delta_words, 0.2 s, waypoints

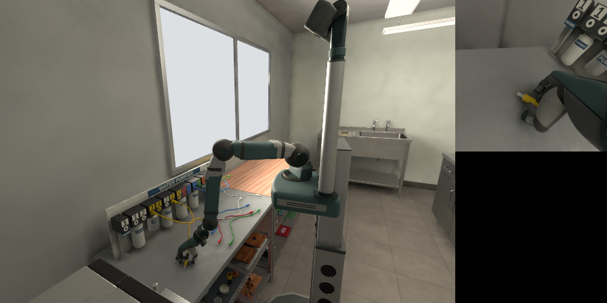R -225 772 857, -3 97 -22, -99 0 16, 1, tips 18 35 105, 19 57 107, 6 44 72. Base. Camera 768, -1 25 97, 100 4 0

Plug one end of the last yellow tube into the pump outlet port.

R left 3 up 16 near 2 tipnear 1 cw 2 tipright 1 close 1t502514493i503486492m500500497 B500500500
